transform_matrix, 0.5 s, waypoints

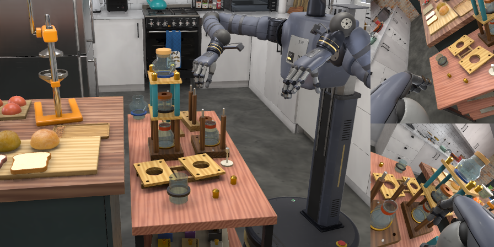R 492 -67 224, 22 14 -97, 78 57 26, 40, tips 15 19 124, 23 74 125, 7 74 125, -10 40 66, -22 39 60. L 367 410 321, 0 0 -100, -100 0 0, 96, tips 15 12 123, 21 -106 124, 4 -106 125, -13 -107 122, -28 -104 102. Base. Camera 1113 1462 699, -31 -88 -36, -94 33 0
right matrix: -0.587 0.778 0.223 0.492 0.809 0.571 0.137 -0.067 -0.021 0.261 -0.965 0.224; gripper: 0.040; thumb: 0.015 0.019 0.124; index: 0.023 0.074 0.125; middle: 0.007 0.074 0.125; ring: -0.010 0.040 0.066; little: -0.022 0.039 0.060
left matrix: -0.001 -1.000 -0.001 0.367 -1.000 0.001 -0.002 0.410 0.002 0.001 -1.000 0.321; gripper: 0.096; thumb: 0.015 0.012 0.123; index: 0.021 -0.106 0.124; middle: 0.004 -0.106 0.125; ring: -0.013 -0.107 0.122; little: -0.028 -0.104 0.102
base: 0.000 0.000 0.000

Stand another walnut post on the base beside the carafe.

right matrix: -0.527 0.819 0.226 0.496 0.850 0.511 0.128 -0.200 -0.011 0.259 -0.966 0.211; ring: -0.010 0.040 0.065; little: -0.021 0.039 0.060
left matrix: -0.001 -1.000 0.000 0.367 -1.000 0.001 0.000 0.410 0.000 0.000 -1.000 0.320
